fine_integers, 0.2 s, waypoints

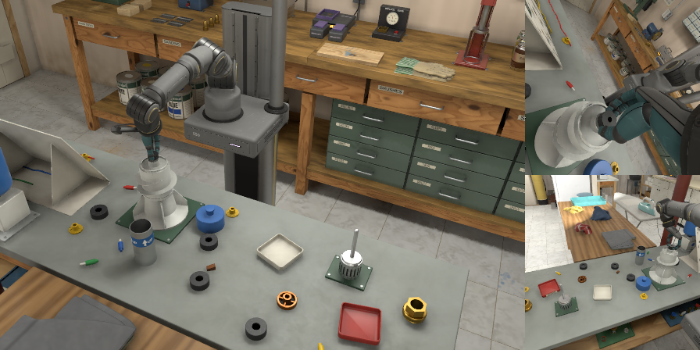R 501 24 229, 8 4 -100, -89 -44 -9, 23, tips 12 22 104, 20 57 105, 5 57 106. Base. Camera 1407 796 1014, -73 -34 -60, -44 90 2
50119,2388,22880,-26038,16210,-730,2263,1246,2191,10417,1963,5749,10500,473,5680,10558,0,0,0

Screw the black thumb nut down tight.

50203,2393,22859,-26449,15520,-710,2285,1247,2091,10417,1963,5849,10500,473,5780,10559,-1,-2,0
